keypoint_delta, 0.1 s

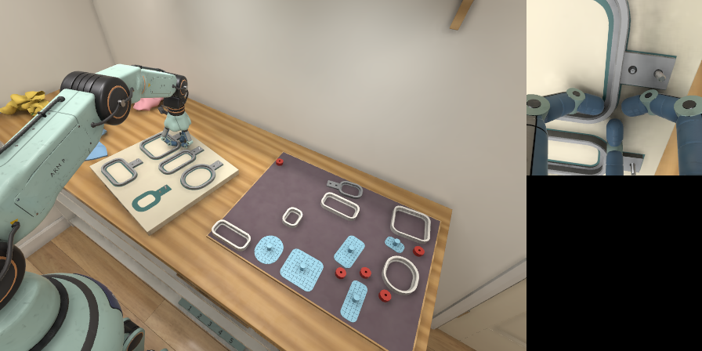R -301 704 830, -8 100 -2, 92 8 39, 20, tips 0 -20 132, 14 9 133, -14 9 132. Base. Camera 1551, 3 72 69, 100 -4 0

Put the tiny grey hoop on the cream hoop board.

R500493500504499502496499498t500502500i501500500m499500500
